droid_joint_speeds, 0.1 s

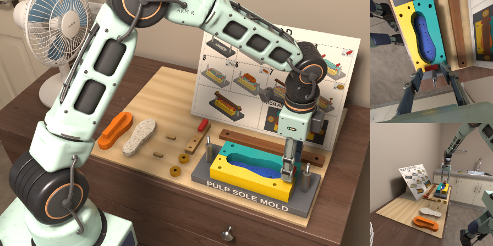R joints 23 36 -27 97 20 53 -146, 407 -348 112, 0 1 -100, 100 -3 0, 56. Torso joints 412. Base. Camera -317 -475 896, 65 36 -67, 42 -90 -8

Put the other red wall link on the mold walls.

[-0.31, -0.20, -0.02, 0.11, -0.11, 0.07, 0.33, 0.59, 0.000, 0.000, 0.000, 0.00]
